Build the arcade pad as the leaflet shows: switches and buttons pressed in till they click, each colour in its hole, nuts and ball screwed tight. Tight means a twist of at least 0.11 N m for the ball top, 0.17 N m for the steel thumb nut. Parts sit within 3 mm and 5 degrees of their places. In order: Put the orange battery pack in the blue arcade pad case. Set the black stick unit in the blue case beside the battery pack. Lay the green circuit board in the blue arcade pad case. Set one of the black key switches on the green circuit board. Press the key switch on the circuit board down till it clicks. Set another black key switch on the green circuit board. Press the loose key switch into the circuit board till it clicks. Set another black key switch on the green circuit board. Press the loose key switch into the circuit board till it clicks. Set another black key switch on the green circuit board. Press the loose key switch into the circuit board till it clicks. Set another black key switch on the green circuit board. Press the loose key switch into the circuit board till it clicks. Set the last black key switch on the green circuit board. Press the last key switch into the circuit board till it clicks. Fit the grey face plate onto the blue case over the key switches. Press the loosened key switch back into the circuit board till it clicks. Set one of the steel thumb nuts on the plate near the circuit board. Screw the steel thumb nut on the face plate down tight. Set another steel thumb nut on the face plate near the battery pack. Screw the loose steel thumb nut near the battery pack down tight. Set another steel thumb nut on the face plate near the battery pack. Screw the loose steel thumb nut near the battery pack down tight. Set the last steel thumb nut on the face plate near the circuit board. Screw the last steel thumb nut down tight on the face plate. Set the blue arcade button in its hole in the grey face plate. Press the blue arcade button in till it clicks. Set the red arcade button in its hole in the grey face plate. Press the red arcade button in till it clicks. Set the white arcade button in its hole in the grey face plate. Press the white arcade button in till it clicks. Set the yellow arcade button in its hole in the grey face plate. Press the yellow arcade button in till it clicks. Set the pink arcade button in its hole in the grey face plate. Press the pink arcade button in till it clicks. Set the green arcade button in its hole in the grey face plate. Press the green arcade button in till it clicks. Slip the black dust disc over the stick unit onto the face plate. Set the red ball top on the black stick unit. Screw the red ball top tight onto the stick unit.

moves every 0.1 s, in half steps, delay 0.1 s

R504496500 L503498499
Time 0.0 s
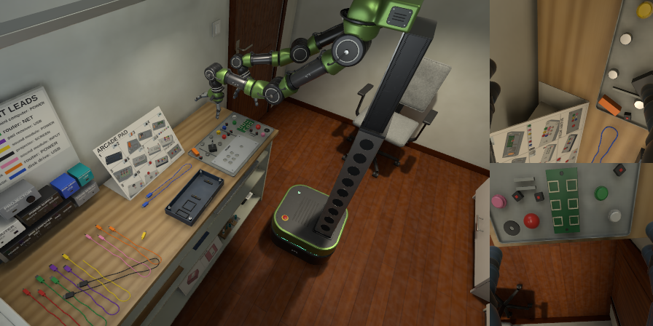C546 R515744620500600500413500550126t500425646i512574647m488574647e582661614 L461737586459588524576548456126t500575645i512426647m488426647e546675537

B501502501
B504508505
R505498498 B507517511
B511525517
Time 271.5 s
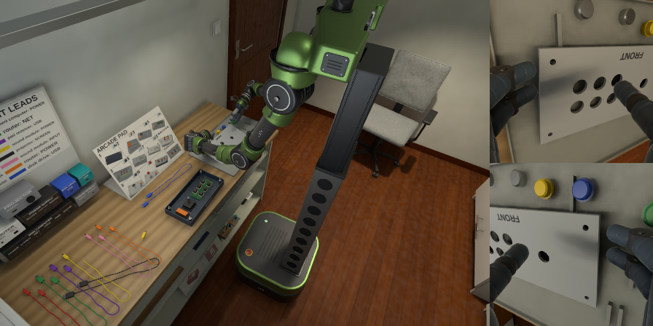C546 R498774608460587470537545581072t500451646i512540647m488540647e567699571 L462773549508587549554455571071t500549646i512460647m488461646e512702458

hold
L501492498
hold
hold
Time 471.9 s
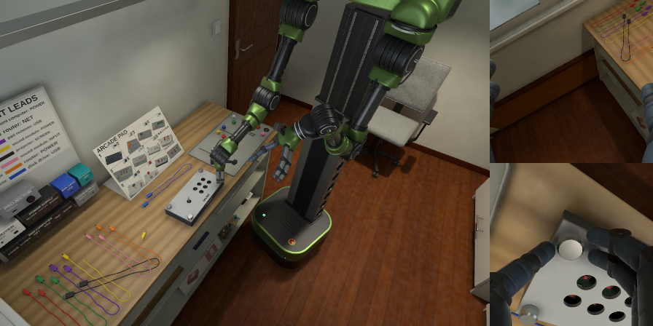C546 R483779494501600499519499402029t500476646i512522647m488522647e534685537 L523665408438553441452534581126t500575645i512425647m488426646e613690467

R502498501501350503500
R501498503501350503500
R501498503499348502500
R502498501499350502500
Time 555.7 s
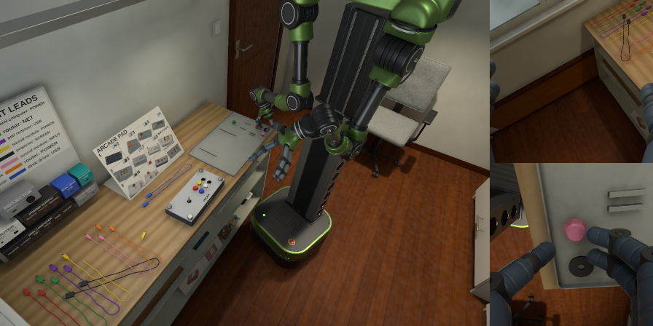C546 R546778598500600499414500550028t500477646i512522646m488522647e575688542 L523665408438553441452534581126t500575645i512425647m488426646e613690467

hold
hold
hold
R501500503
R500502504
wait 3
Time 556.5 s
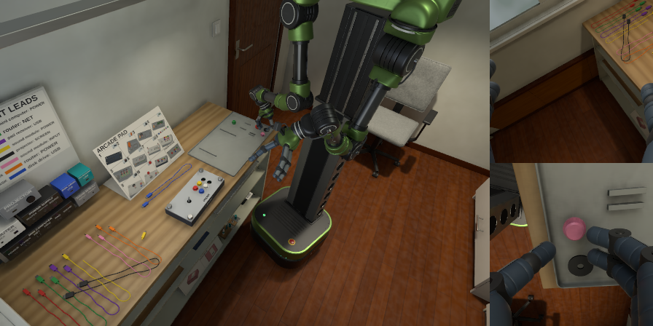C546 R546778598500600500414500550028t500477646i512522646m488522647e575689542 L523665408438553441452534581126t500575645i512425647m488426646e613690467

R500520500
R500538500
R497552501
R499554502
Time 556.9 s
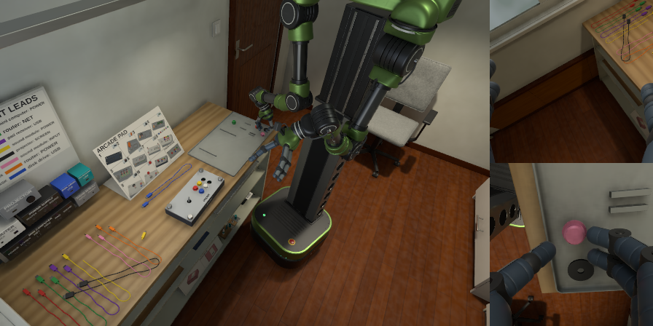C546 R545782598500600500414501550028t500477646i512522646m488522647e574689543 L523665408438553441452534581126t500575645i512425647m488426646e613690467

R499538502
R502522501
hold
hold
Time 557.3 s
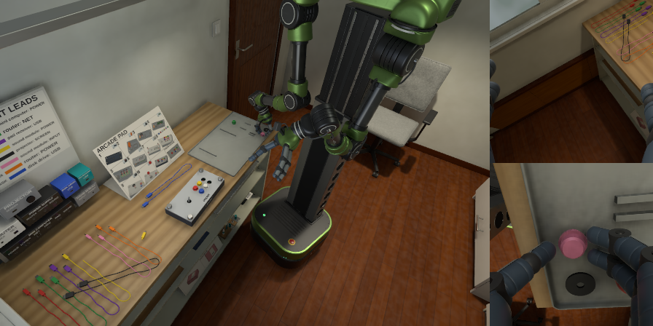C546 R545788599500600500414501550028t500477646i512522646m488522647e573690546 L523665409438553441452534581126t500575645i512425647m488426646e613690467

hold
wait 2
Rt500504500i500496500m500495500
Rt500505500i500495500m500494500
Rt500505500m500494500
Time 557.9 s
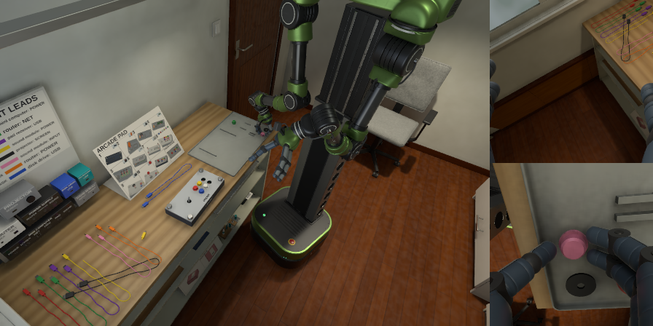C546 R545788598500600500414500550024t500479646i512521646m488520647e572690546 L523665408438553441452534581126t500575645i512425647m488426646e613690467

Rt500505500i500495500m500494499
Rt500505500i500495500m500494500
Rt500501500i500495500m500494500
Rt500503499i500499499m500497499
Rt500507497i500496498m500495497
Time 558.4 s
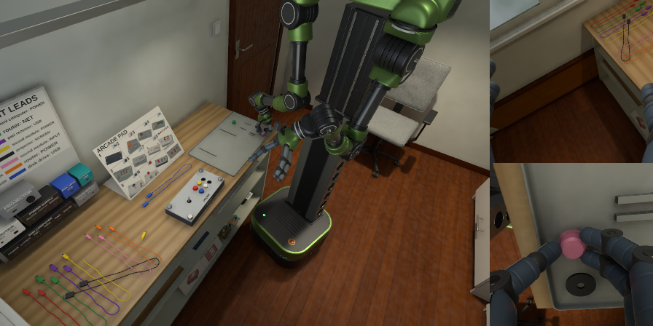C546 R545788598500600500414500550016t500483646i512516647m488515648e573690546 L523665408438553441452534581126t500575645i512425647m488426646e613690467

Rt500512495i500494497m500493496
Rt500512495i500493497m500492496
R498498499m500491497
R492484494i500492497
